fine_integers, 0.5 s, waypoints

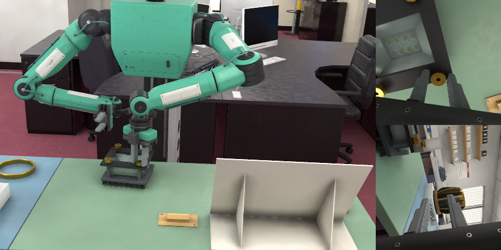R 301 -171 125, 100 0 0, 0 0 100, 30. L 544 48 103, -1 -1 -100, 44 90 -1, 31. Base. Camera 2004 375 805, -93 -11 -35, -13 99 4
30123,-17113,12528,12097,12112,12111,2997,54432,4810,10262,-7086,-30553,128,3060,0,0,0

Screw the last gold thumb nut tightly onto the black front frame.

30124,-17111,12527,12096,12113,12109,2996,54425,4772,10263,11397,-29272,85,3060,-12,6,2
